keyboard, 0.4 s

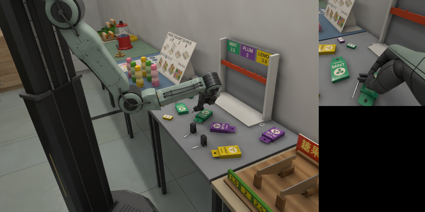R 151 644 1131, -34 91 24, 57 0 82, 4, tips 19 39 148, 22 72 150, 8 53 82, -14 49 74. Base. Camera 715, -5 48 87, 100 10 0

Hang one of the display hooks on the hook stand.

> d10 r2 w62 k15 q1 l21 x4 thumb 0 0 -1 index 0 0 -1 middle 0 0 -5 ring 0 2 -4
